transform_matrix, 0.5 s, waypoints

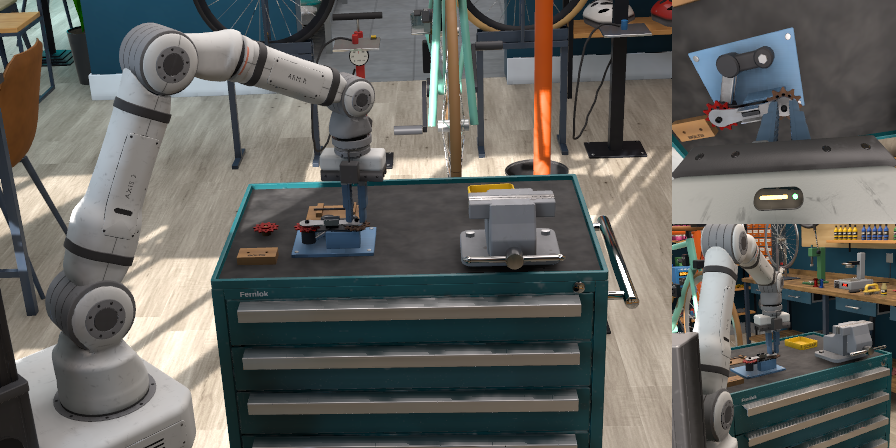R 573 -56 70, 0 0 -100, 61 -79 0, 13. Base. Camera -640 -1465 856, 58 71 -40, 75 -66 -6
matrix: 0.790 0.613 -0.001 0.573 0.613 -0.790 -0.001 -0.056 -0.002 0.000 -1.000 0.070; gripper: 0.013
base: 0.000 0.000 0.000

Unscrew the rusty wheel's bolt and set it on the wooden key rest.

matrix: 0.789 0.614 -0.001 0.573 0.614 -0.789 -0.001 -0.057 -0.001 0.000 -1.000 0.069; gripper: 0.000
